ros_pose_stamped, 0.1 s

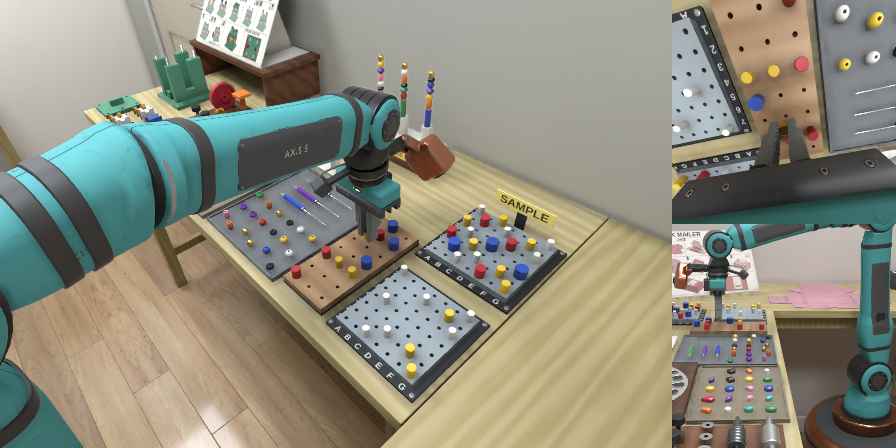R 607 165 43, 0 0 -100, -8 100 0, 12. Camera 232 -296 565, 42 64 -65, 80 -59 -6
pose: {position: {x: 0.6074, y: 0.1645, z: 0.0432}, orientation: {x: -0.042, y: 0.999, z: 0.000, w: 0.002}}
gripper: {position: 0.0125}

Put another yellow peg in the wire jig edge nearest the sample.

pose: {position: {x: 0.6101, y: 0.1296, z: 0.0585}, orientation: {x: -0.041, y: 0.999, z: 0.001, w: 0.003}}
gripper: {position: 0.0005}
